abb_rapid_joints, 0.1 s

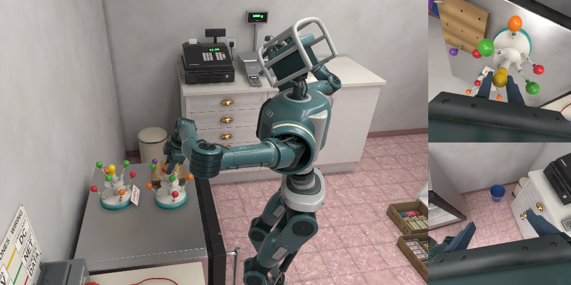R joints 100 134 -59 114 -73 87 -33, 202 -577 348, 66 -9 -75, 18 -94 27, 110. L joints 107 43 -108 113 -102 71 -79, 490 161 160, 37 -1 -93, -44 88 -19, 29. Torso joints 448. Base. Camera 110 1180 943, 16 -84 -53, -98 -20 1
T_ROB_R: MoveAbsJ [100.1,133.9,-59.0,114.0,-73.0,86.7,-32.6], vmax, fine, tool0;
T_ROB_R: g_MoveTo 110.0;
T_ROB_L: MoveAbsJ [106.7,43.3,-108.1,113.3,-102.3,71.2,-78.9], vmax, fine, tool0;
T_ROB_L: g_MoveTo 29.0;
Set_torso [448.0];
Set_base [0.0,0.0,0.0];

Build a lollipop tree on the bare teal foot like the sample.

T_ROB_L: MoveAbsJ [106.5,43.2,-108.2,113.3,-102.6,71.1,-78.8], vmax, fine, tool0;
T_ROB_L: g_MoveTo 19.6;
Set_base [-0.2,0.1,0.0];
